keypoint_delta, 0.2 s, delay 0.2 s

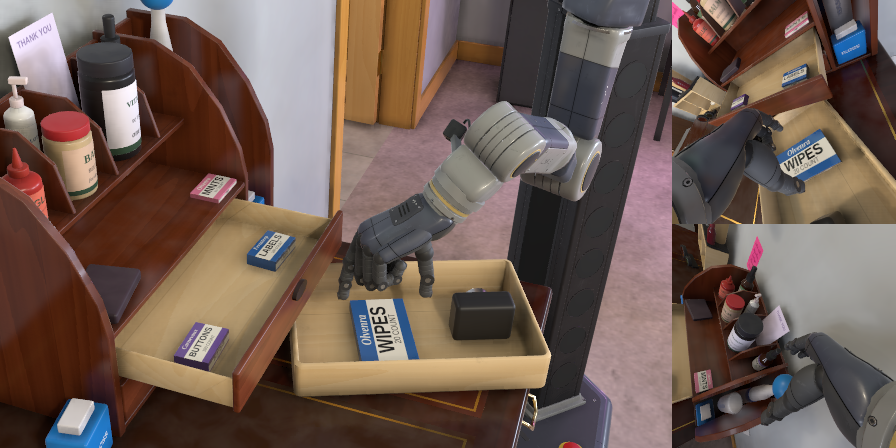R -198 353 1104, 0 100 0, -90 0 -44, 96, tips 15 -12 123, 21 106 124, 4 106 125, -13 107 122, -28 104 102. L 84 669 892, -1 100 -1, 99 2 11, 59, tips 15 4 124, 15 -97 126, 6 -43 74, -10 -40 66, -21 -39 60. Camera 1528, 2 54 84, 100 -4 0

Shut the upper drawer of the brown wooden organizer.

R500500500 L503479461453501561470488507t500500500m500500500r500500500l500500500
